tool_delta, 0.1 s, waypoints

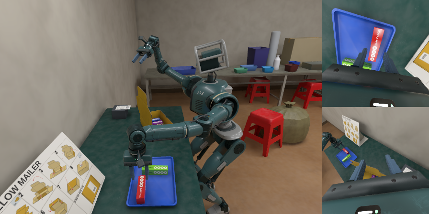R -164 209 1277, -53 57 -63, -77 -1 64, 58. L -109 579 616, 0 100 0, -100 0 -2, 47. Base. Camera 672, -1 39 92, 100 4 0

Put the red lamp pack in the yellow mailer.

R500500500500500499500 L500500519500500502500 B499500500
